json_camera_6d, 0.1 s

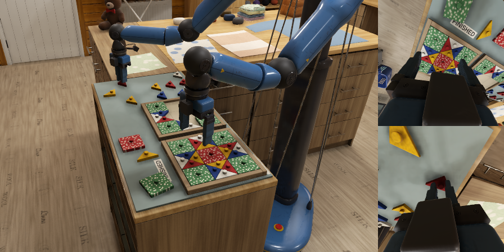R -321 -226 1634, -2 84 54, -76 -36 54, 23. L 19 18 1010, -2 84 54, -63 -42 65, 94. Base. Camera 1610, 2 -84 -54
{"right": {"position": [-0.321, -0.226, 1.634], "rotation": [-0.644, 0.402, -0.651, -0.765, -0.356, 0.537], "gripper": 0.023}, "left": {"position": [0.019, 0.018, 1.010], "rotation": [-0.776, 0.329, -0.539, -0.631, -0.425, 0.649], "gripper": 0.094}, "base": [0.000, 0.000, 0.000]}

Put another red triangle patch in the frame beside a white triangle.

{"right": {"position": [-0.321, -0.224, 1.636], "rotation": [-0.644, 0.401, -0.651, -0.765, -0.357, 0.536], "gripper": 0.023}, "left": {"position": [0.019, 0.018, 1.010], "rotation": [-0.776, 0.328, -0.539, -0.631, -0.425, 0.649], "gripper": 0.094}, "base": [0.000, 0.000, 0.000]}
